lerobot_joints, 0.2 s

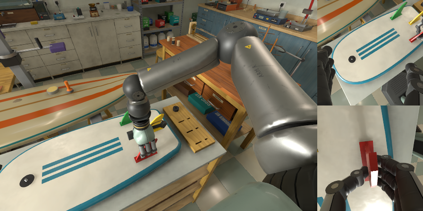R joints 105 29 -119 111 -67 11 -10, 449 -140 80, -12 0 -99, -99 1 12, 1, tips 0 -9 144, 23 9 146, 0 9 146, -23 9 146. L joints 10 105 27 144 -62 18 -146, 432 253 370, 53 -34 -78, -59 -80 -5, 126, tips 0 76 145, 23 -74 147, 0 -74 147, -23 -74 147. Torso joints 761. Base. Head -27 43. Camera 130 -36 653, 65 -33 -69, -45 -89 0
{"right_j1.pos": 104.8, "right_j2.pos": 29.5, "right_j3.pos": -118.6, "right_j4.pos": 111.0, "right_j5.pos": -66.9, "right_j6.pos": 11.2, "right_j7.pos": -10.1, "right_grip.pos": 1, "right_thumb_x.pos": 0.0, "right_thumb_y.pos": -9.4, "right_thumb_z.pos": 144.0, "right_index_x.pos": 23.0, "right_index_y.pos": 8.8, "right_index_z.pos": 146.1, "right_middle_x.pos": 0.0, "right_middle_y.pos": 9.0, "right_middle_z.pos": 146.1, "right_ring_x.pos": -23.0, "right_ring_y.pos": 9.2, "right_ring_z.pos": 146.0, "left_j1.pos": 9.7, "left_j2.pos": 104.7, "left_j3.pos": 26.7, "left_j4.pos": 143.6, "left_j5.pos": -61.8, "left_j6.pos": 18.0, "left_j7.pos": -146.5, "left_grip.pos": 100, "left_thumb_x.pos": 0.0, "left_thumb_y.pos": 75.7, "left_thumb_z.pos": 144.9, "left_index_x.pos": 23.0, "left_index_y.pos": -74.1, "left_index_z.pos": 146.5, "left_middle_x.pos": 0.0, "left_middle_y.pos": -74.1, "left_middle_z.pos": 146.5, "left_ring_x.pos": -23.0, "left_ring_y.pos": -74.1, "left_ring_z.pos": 146.5, "t1.pos": 761.4, "forward.pos": 0.0, "left.pos": 0.0, "turn_left.pos": 0.0, "pan.pos": -26.9, "tilt.pos": 43.4}

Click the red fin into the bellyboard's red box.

{"right_j1.pos": 105.1, "right_j2.pos": 29.6, "right_j3.pos": -118.4, "right_j4.pos": 111.4, "right_j5.pos": -67.2, "right_j6.pos": 11.4, "right_j7.pos": -9.9, "right_grip.pos": 0, "right_thumb_x.pos": 0.0, "right_thumb_y.pos": -2.4, "right_thumb_z.pos": 143.0, "right_index_x.pos": 23.0, "right_index_y.pos": 22.8, "right_index_z.pos": 151.1, "right_middle_x.pos": 0.0, "right_middle_y.pos": 15.0, "right_middle_z.pos": 149.1, "right_ring_x.pos": -23.0, "right_ring_y.pos": 23.3, "right_ring_z.pos": 151.0, "left_j1.pos": 9.9, "left_j2.pos": 104.5, "left_j3.pos": 26.6, "left_j4.pos": 143.7, "left_j5.pos": -62.0, "left_j6.pos": 17.9, "left_j7.pos": -146.4, "left_grip.pos": 100, "left_thumb_x.pos": 0.0, "left_thumb_y.pos": 75.8, "left_thumb_z.pos": 144.9, "left_index_x.pos": 23.0, "left_index_y.pos": -74.1, "left_index_z.pos": 146.5, "left_middle_x.pos": 0.0, "left_middle_y.pos": -74.1, "left_middle_z.pos": 146.5, "left_ring_x.pos": -23.0, "left_ring_y.pos": -74.1, "left_ring_z.pos": 146.5, "t1.pos": 761.8, "forward.pos": -0.1, "left.pos": -0.1, "turn_left.pos": 0.0, "pan.pos": -26.8, "tilt.pos": 43.4}
